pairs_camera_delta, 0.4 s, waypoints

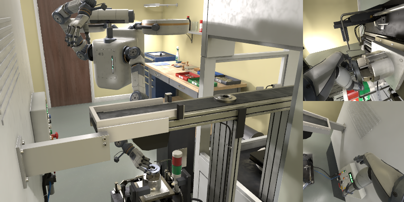R -342 -282 1281, 0 95 32, -39 30 -87, 96, tips 15 -12 123, 21 106 124, 4 106 125, -13 107 122, -28 104 102. L -2 366 1424, 85 47 24, -10 -31 95, 57, tips 18 2 125, 16 -96 125, 6 -45 63, -10 -42 56, -22 -42 51. Camera 998, 0 -95 -32

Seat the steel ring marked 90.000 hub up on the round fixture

R: position x=+0 y=+0 z=+0 | L: position x=-1 y=+7 z=+3 grip=-15 thumb thumb_x=-1 thumb_y=-47 thumb_z=-5 index index_x=+3 index_y=+52 index_z=-8 middle middle_x=+0 middle_y=+0 middle_z=+0 ring ring_x=+0 ring_y=+0 ring_z=+0 little little_x=+0 little_y=+0 little_z=+0
